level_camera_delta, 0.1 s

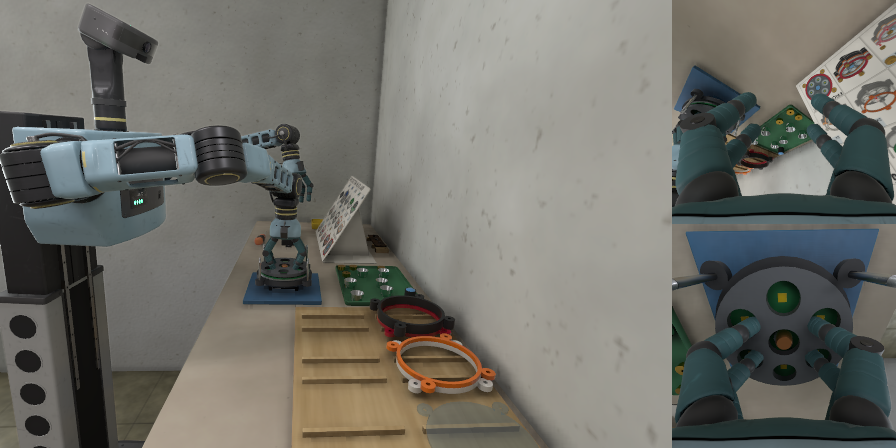R -124 347 970, -1 100 1, -100 0 -9, 42, tips 19 -29 130, 19 29 131, -19 30 131, -19 -30 131. L -121 209 1253, 20 97 -17, 65 0 76, 52, tips 18 34 131, 19 -35 131, -19 -34 131, -19 34 131. Base. Camera 422, 1 23 97, 100 -5 0

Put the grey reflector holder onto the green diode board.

R500501500500500500487t500499500i500501500m500501500r500499500 L500500500500500500492t500497500i500504500m500503500r500497500 B500500500
